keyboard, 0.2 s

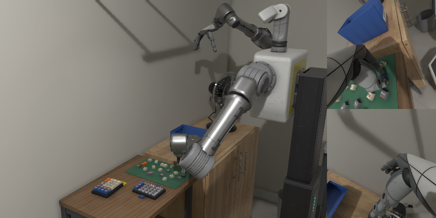R 236 265 1992, 0 100 0, -80 0 60, 104, tips 9 -10 133, 25 112 135, 7 113 135, -11 113 131. L 108 820 1571, 0 100 0, -17 0 -98, 3, tips 16 -36 135, 17 -65 135, 7 -47 77, -11 -43 68. Base. Camera 1647, 0 30 95, 100 -1 0

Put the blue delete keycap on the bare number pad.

L> a17 r10 s8 q6 x3 middle 0 0 -1 ring 0 -1 -1
